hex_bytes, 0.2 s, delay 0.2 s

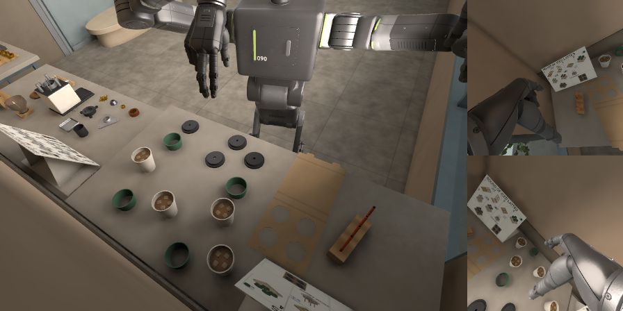R -62 318 487, 0 100 0, -29 0 -96, 96, tips 15 -12 123, 24 105 124, 6 106 125, -10 40 66, -22 39 60. L 381 267 413, 0 100 0, 29 0 96, 72, tips 15 12 123, 16 -105 124, 6 -44 74, -10 -40 66, -22 -39 60. Base. Camera 847, -7 78 62, 100 9 0

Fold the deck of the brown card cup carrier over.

8038058028008008000008008008008008008008008008008008008008008008008457B785E7F97E286D40B800800800800800800800800800800800800800800800800800800
